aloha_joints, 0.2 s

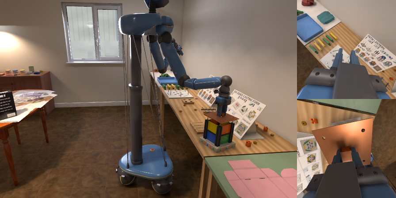R joints 58 29 77 0 -106 18, 362 -658 1025, 0 0 -100, -97 -24 0, 32. L joints 30 20 142 0 -112 0, 481 447 1315, 66 38 -65, 50 -87 0, 26. Torso joints 834. Base. Camera -366 -1728 1523, 20 93 -31, 98 -21 1
[0.527, 0.349, 2.473, 0.004, -1.957, 0.000, 0.28, 1.004, 0.504, 1.341, 0.003, -1.845, 0.321, 0.34, 0.834, 0.000, 0.000, 0.000]

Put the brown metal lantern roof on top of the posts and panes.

[0.528, 0.348, 2.473, 0.005, -1.956, 0.000, 0.28, 1.024, 0.505, 1.322, 0.001, -1.826, 0.301, 0.17, 0.835, 0.000, 0.000, 0.000]
